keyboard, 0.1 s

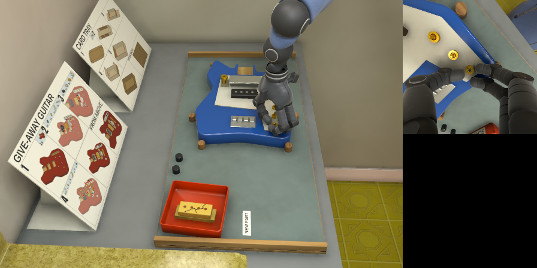R 173 852 968, 1 100 0, 55 -1 -83, 14, tips 0 -21 159, 15 19 161, -15 11 158. Base. Camera 911, -3 67 74, 100 5 0

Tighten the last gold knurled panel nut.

> d1 q11 z3 middle 0 1 0
